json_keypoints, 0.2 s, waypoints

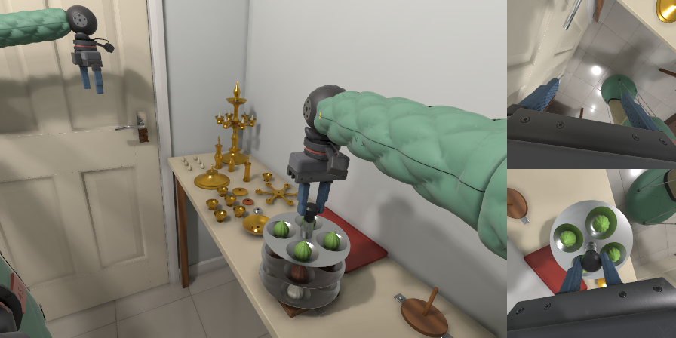R 622 -294 219, 0 0 -100, -87 49 0, 32. L 512 558 358, 0 0 -100, 0 -100 0, 110. Base. Camera 161 -530 521, 69 60 -40, 68 -73 6
{"right": {"points": [622.7, -294.2, 339.4, 645.2, -306.8, 219.3, 599.6, -281.0, 219.5]}, "left": {"points": [511.8, 558.6, 477.7, 511.7, 493.4, 357.8, 511.6, 623.4, 357.7]}, "base": [0.0, 0.0, 0.000]}

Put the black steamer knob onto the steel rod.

{"right": {"points": [623.8, -294.5, 339.3, 652.6, -311.0, 219.1, 594.2, -277.6, 219.4]}, "left": {"points": [511.7, 558.5, 477.6, 511.6, 493.4, 357.7, 511.6, 623.4, 357.6]}}
